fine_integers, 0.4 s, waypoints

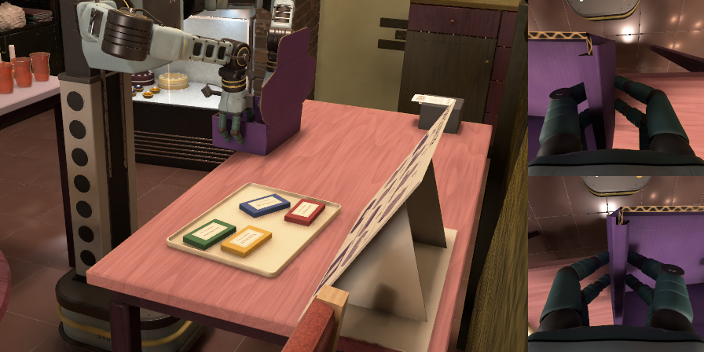R 387 -113 815, 1 14 -99, 6 99 14, 16, tips 18 -13 129, 19 19 128, -19 19 128, -19 -13 129. L 399 116 802, -1 -10 -100, 6 99 -10, 3, tips 19 2 127, 19 -17 127, -19 -17 127, -19 2 127. Base. Camera 1004 -1540 1366, -33 86 -39, 93 37 3
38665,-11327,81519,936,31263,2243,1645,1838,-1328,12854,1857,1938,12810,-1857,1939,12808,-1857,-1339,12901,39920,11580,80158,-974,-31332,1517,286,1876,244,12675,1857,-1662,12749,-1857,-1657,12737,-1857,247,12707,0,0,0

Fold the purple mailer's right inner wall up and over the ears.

38704,-11490,80462,939,31333,2038,155,1839,911,11680,1857,-1266,11107,-1857,-1263,11106,-1857,2050,10613,40045,11247,79987,-1021,-31263,2084,0,1876,-1376,11767,1857,1021,11259,-1857,1027,11249,-1857,-2366,10792,-6,-8,-1
